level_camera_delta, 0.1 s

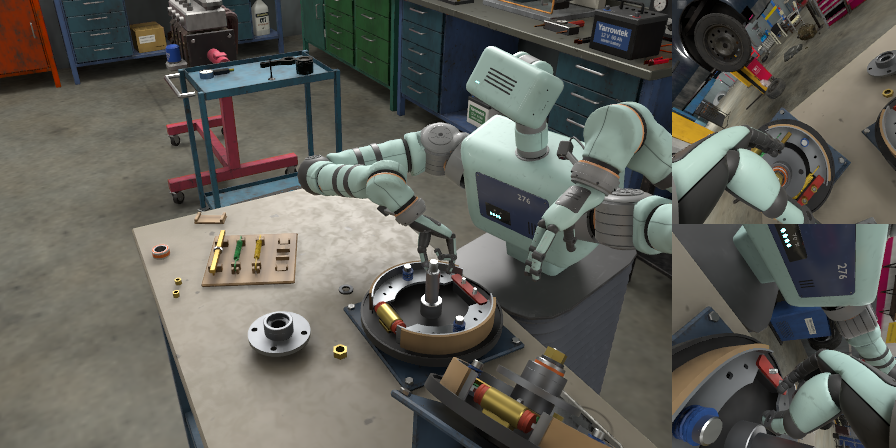R 183 706 997, 3 88 -48, 100 0 6, 14, tips 13 20 104, 13 58 105, 5 37 62. L 302 514 747, 0 100 0, 78 0 63, 81, tips 13 10 103, 18 -89 104, 3 -90 105. Base. Camera 814, -2 51 86, 100 3 0

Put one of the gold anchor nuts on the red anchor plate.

R476499505505518500501t500500500i500499500m500500500 L500500500500500500500 B500500500
